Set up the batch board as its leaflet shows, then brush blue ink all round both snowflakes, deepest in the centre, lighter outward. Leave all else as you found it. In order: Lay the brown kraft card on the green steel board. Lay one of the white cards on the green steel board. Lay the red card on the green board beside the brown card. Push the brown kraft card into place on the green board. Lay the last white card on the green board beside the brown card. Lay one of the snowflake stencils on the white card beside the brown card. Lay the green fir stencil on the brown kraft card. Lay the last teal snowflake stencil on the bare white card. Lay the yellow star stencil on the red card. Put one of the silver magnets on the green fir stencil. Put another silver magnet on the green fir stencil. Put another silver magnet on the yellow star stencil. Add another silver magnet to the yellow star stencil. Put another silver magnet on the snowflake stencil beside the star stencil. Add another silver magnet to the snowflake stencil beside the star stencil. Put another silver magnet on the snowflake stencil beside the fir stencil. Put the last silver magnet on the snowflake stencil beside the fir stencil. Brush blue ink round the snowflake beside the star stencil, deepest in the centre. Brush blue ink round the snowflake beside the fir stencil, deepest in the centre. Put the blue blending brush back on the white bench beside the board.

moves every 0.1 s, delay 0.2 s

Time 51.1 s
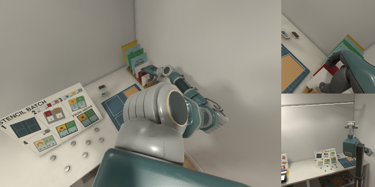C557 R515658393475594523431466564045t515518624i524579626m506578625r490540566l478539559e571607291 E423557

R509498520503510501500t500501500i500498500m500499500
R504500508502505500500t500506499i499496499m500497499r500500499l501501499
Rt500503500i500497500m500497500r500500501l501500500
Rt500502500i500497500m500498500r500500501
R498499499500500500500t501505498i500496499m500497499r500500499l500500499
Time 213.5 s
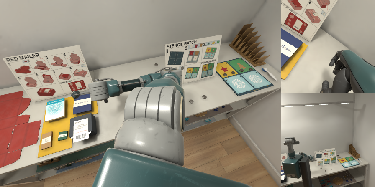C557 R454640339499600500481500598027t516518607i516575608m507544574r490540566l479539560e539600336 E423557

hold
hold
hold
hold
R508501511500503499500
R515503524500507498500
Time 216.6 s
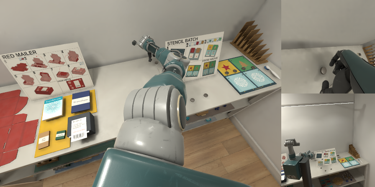C557 R532655435517598488555501584027t516518607i516575608m507544574r490540566l479539560e541587343 E423557

R505501501
hold
R500499497
hold
R501505495
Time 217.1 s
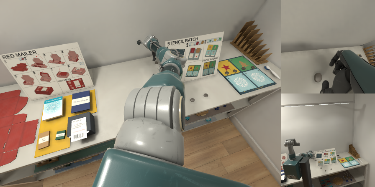C557 R538657439517598489555500584027t516518607i516575608m507544574r490540566l479539560e538586345 E423557

R503515492
R503522491
R502522494
R500515496
R500507497
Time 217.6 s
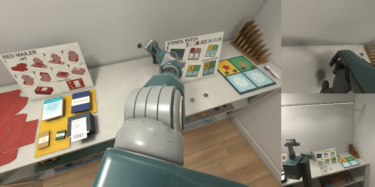C557 R539663437517598489555500584027t516518607i516575608m507544574r490540566l479539560e538589344 E423557

hold
hold
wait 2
R500498497
R500497496
hold
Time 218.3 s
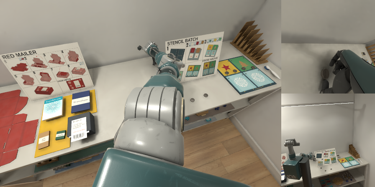C557 R539667437517598489555500584027t516518607i516575608m507544574r490540566l479539560e535591344 E423557

hold
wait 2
R500500498
R500501498
R500501498
R500501497
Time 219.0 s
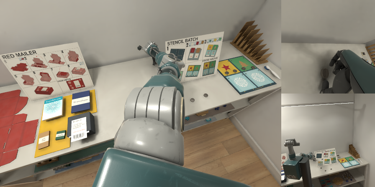C557 R539667437517598489555500584027t516518607i516575608m507544574r490540566l479539560e536591343 E423557

R500502497
R500502497
R500501498
R500501497
R500501497
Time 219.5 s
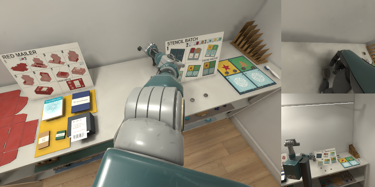C557 R539668437517598489555500584027t516518607i516575608m507544574r490540566l479539560e535591344 E423557

R500502497
hold
R500501497
R500498497
hold
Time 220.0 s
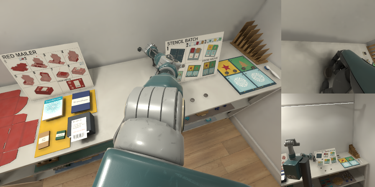C557 R539670437517598489555500584027t516518607i516575608m507544574r490540566l479539560e534592344 E423557

hold
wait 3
R501499498t500504500i500496500
Rt500505500i500495500
Ri501495500
R500498497i501495500
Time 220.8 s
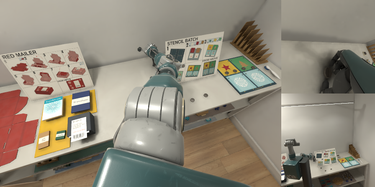C557 R539669437517598489555500584026t516519607i516575608m507544574r490540566l479539560e534592344 E423557

Ri501495500
Ri500495500
Rt501503499i500495500
Rt501504499i500495500
Ri501497500
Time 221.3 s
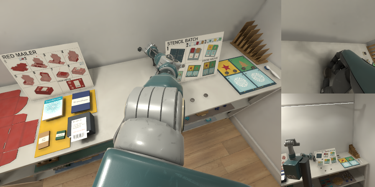C557 R539669437517598489555500584017t516523607i518567608m507544574r490540566l479539560e534592344 E423557

Rt500501499i500498498m500500499l500500499
Rt500503499i501496498m500500497r500500497l500500497
hold
R500494497t500504499i501495498m500500497r500500497l501500497
R499482497t500503499m500500497r500500497l501501498
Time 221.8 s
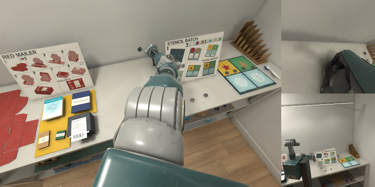C557 R539669437517598489555500584014t517526606i518564608m507544573r490540565l479539559e534592344 E423557

R498470496
R493463493m500500497r500500497l500500498
R484466487
R468474477m500500497r500501498l500500498
R455482468
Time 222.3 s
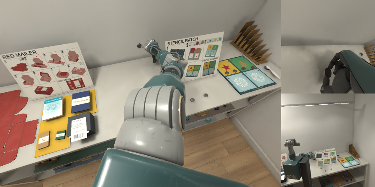C557 R538660436517598489555500584013t517527607i518564608m507544569r490540561l479540555e541588343 E423557

R447486463
R446488460499500500500m500501498r499501499l500501499e497504499
R447490457499498500500e497504499
R451491453499495500500e500505497
R457494447499491500500e505507494
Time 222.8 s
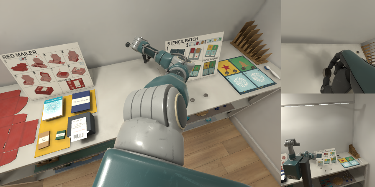C557 R517650422518598489555499584013t517527607i518564608m507544565r490541559l479540553e546589340 E423557

R462496442499487500500e509507491
R467499439499484500500e512507488
R470500437499482500500e513505488
R472501436498481500500e511504490
R473501436498481500500e508503493
